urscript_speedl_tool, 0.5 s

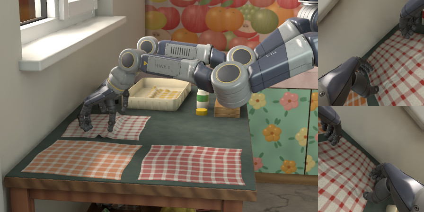R -149 468 1690, -1 100 0, -100 -1 2, 49, tips 15 14 125, 21 79 126, 4 77 126, -12 78 122, -28 81 110. L -175 469 1500, -1 100 1, 96 1 -26, 50, tips 15 -14 124, 21 -78 126, 4 -80 125, -13 -78 122, -28 -82 110. Base. Camera 1278, 0 26 97, 100 0 0

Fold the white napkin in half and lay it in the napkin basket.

speedl(in_tool([-0.001, -0.001, 0.010, 0.00, 0.00, 0.00]), a=5) # right
rq_move(117) # right
set_thumb([0.000, 0.000, 0.000]) # right
set_index([0.000, 0.000, 0.000]) # right
set_middle([0.000, 0.000, 0.000]) # right
set_ring([0.000, 0.000, 0.000]) # right
set_little([0.000, 0.002, 0.000]) # right
speedl(in_tool([0.001, 0.002, 0.007, 0.00, 0.00, 0.00]), a=5) # left
rq_move(116) # left
set_thumb([0.000, 0.000, 0.000]) # left
set_index([0.000, 0.000, 0.000]) # left
set_middle([0.000, 0.000, 0.000]) # left
set_ring([0.000, 0.000, 0.000]) # left
set_little([0.000, 0.000, 0.000]) # left
set_base([0.000, 0.000, 0.000])
